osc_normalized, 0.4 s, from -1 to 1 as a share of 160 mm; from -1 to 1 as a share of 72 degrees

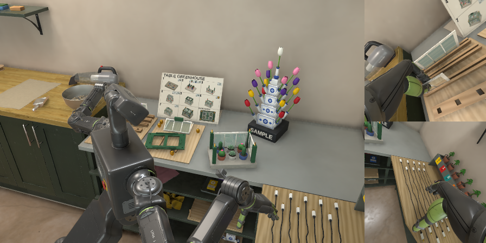R 331 -417 255, 0 0 -100, 100 0 0, 96, tips 15 -12 123, 21 106 124, 4 106 125, -13 107 122, -28 104 102. L 192 794 111, 0 0 -100, -70 -72 0, 2, tips 15 -36 125, 24 -52 126, 6 -54 125, -10 -40 66, -22 -39 59. Base. Camera -181 -924 1065, 38 76 -53, 89 -45 -1

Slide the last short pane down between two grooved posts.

[0.000, 0.000, 0.000, 0.000, 0.000, 0.000, -1.00, 0.000, 0.000, 0.000, 0.000, 0.000, 0.000, 0.000, 0.000, 0.000, 0.000, 0.000, 0.000, 0.000, 0.000, 0.000, 0.116, -0.109, 0.342, -0.001, -0.002, -0.033, 0.99, 0.009, -0.063, -0.020, -0.007, 0.023, -0.006, -0.006, 0.025, -0.009, 0.001, -0.002, -0.029, 0.009, -0.001, -0.030, 0.000, 0.000, 0.000]
